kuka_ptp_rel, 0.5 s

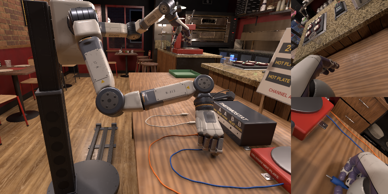R joints 8 34 15 86 -7 -102 84, 413 -614 -4, 0 0 -100, -31 -95 0, 2, tips 18 34 107, 19 59 108, 6 43 75, -10 40 66, -22 39 60. L joints 88 4 -66 78 47 -98 63, 622 -63 329, 0 0 -100, -100 0 0, 96, tips 15 12 123, 21 -106 124, 4 -106 125, -13 -107 122, -28 -104 102. Torso joints 727. Base. Camera 29 -988 347, 35 88 -32, 93 -36 2

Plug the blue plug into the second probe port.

R: PTP_REL {A1 -0.05, A2 0.00, A3 0.03, A4 0.09, A5 0.01, A6 -0.04, A7 0.00}
R: GRIP(0.0)
R: SET_thumb({thumb_x 2.1, thumb_y 20.2, thumb_z -12.4})
R: SET_index({index_x 3.7, index_y -18.1, index_z -12.6})
R: SET_middle({middle_x 0.0, middle_y -0.1, middle_z -3.5})
R: SET_ring({ring_x 0.0, ring_y -0.4, ring_z -2.5})
R: SET_little({little_x 0.9, little_y -0.1, little_z -3.0})
L: PTP_REL {A1 0.00, A2 0.04, A3 0.01, A4 0.10, A5 0.01, A6 -0.04, A7 0.04}
